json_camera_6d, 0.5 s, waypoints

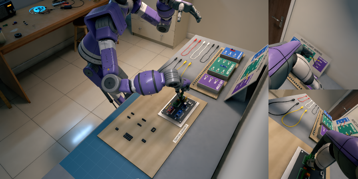R 264 23 1118, 17 73 66, 66 -58 48, 5, tips 18 32 124, 16 60 125, 6 45 63, -11 43 56. L 304 -390 1106, 13 95 -29, -99 12 -7, 96, tips 15 12 123, 21 -106 124, 4 -106 125, -13 -107 122. Base. Camera 864, -4 -72 -70
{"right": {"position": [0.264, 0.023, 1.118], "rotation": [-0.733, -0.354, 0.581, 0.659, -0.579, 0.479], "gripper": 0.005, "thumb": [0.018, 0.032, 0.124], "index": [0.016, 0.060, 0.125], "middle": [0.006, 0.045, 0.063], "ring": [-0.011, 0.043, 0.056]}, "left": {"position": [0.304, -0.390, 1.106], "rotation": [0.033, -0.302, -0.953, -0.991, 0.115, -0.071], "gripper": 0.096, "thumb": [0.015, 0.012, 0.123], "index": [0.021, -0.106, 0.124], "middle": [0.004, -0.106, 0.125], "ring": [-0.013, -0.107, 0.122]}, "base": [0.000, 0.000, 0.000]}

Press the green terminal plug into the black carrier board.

{"right": {"position": [0.263, 0.037, 1.128], "rotation": [-0.734, -0.355, 0.579, 0.659, -0.578, 0.481], "gripper": 0.000, "thumb": [0.021, 0.066, 0.108], "index": [0.022, 0.026, 0.107], "middle": [0.006, 0.044, 0.063], "ring": [-0.011, 0.043, 0.056]}, "left": {"position": [0.304, -0.389, 1.106], "rotation": [0.034, -0.301, -0.953, -0.991, 0.116, -0.072], "gripper": 0.096, "thumb": [0.015, 0.012, 0.123], "index": [0.021, -0.106, 0.124], "middle": [0.004, -0.106, 0.125], "ring": [-0.013, -0.107, 0.122]}, "base": [-0.001, 0.000, 0.000]}
